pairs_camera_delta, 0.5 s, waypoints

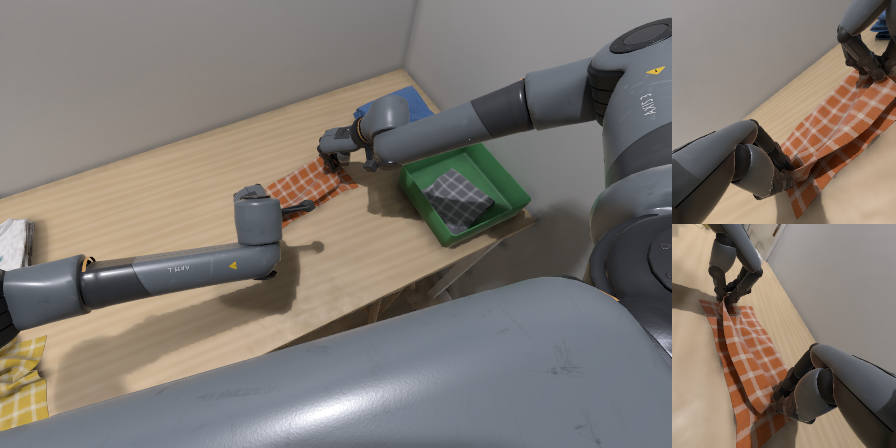R -5 -142 772, -2 41 91, -94 -33 13, 0, tips 12 39 124, 23 47 124, 6 52 127, -13 47 120. L -165 -18 712, -2 42 91, 49 79 -36, 0, tips 14 -39 124, 24 -51 125, 6 -52 126, -13 -48 121. Base. Camera 666, 0 -46 -89

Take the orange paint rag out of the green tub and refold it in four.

R: position x=+11 y=+12 z=+9 rotation rx=+1.5 ry=-1.5 rz=-0.4 thumb thumb_x=+8 thumb_y=+29 thumb_z=-13 index index_x=-1 index_y=-14 index_z=-6 middle middle_x=+0 middle_y=-12 middle_z=-6 ring ring_x=-1 ring_y=+0 ring_z=+0 | L: position x=+16 y=+18 z=+5 rotation rx=+1.6 ry=-1.7 rz=-0.3 thumb thumb_x=+6 thumb_y=-29 thumb_z=-13 index index_x=-2 index_y=+19 index_z=-9 middle middle_x=+0 middle_y=+10 middle_z=-5 ring ring_x=+0 ring_y=-1 ring_z=+0 | base forward=+0 left=+0 turn_left=+0.1
